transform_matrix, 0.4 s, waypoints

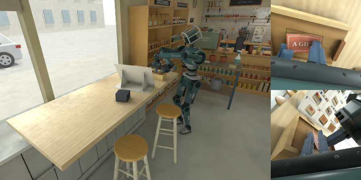R 518 165 1117, 86 50 -14, 36 -39 85, 12. L 574 132 1102, 0 0 -100, 68 -74 0, 0. Base. Camera 1299 1861 1739, -23 -87 -43, -97 26 -1
right matrix: -0.368 0.359 0.858 0.518 0.776 -0.389 0.496 0.165 0.512 0.848 -0.136 1.117; gripper: 0.012
left matrix: 0.736 0.677 0.000 0.574 0.677 -0.736 0.001 0.132 0.001 -0.001 -1.000 1.102; gripper: 0.000
base: 0.000 0.000 0.000

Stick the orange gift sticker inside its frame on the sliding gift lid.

right matrix: -0.353 0.375 0.857 0.511 0.782 -0.386 0.490 0.173 0.514 0.843 -0.157 1.116; gripper: 0.013
left matrix: 0.731 0.682 0.004 0.574 0.682 -0.731 -0.001 0.132 0.002 0.003 -1.000 1.096
